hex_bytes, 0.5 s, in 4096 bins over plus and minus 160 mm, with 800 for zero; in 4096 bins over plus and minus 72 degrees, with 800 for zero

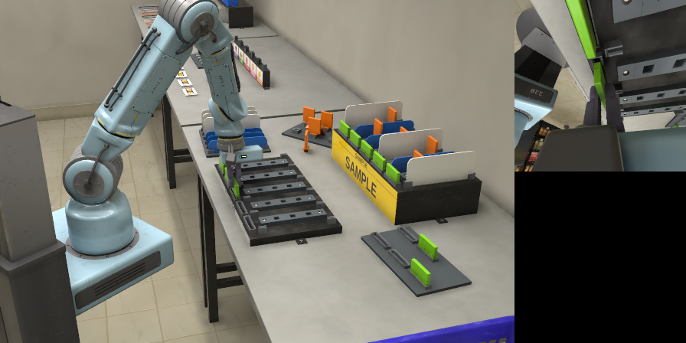R -68 703 1435, 5 98 -17, 97 0 25, 7. Base. Camera 765, 0 42 91, 100 1 0

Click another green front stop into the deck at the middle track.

8287FD8E7800800800FFF800800800
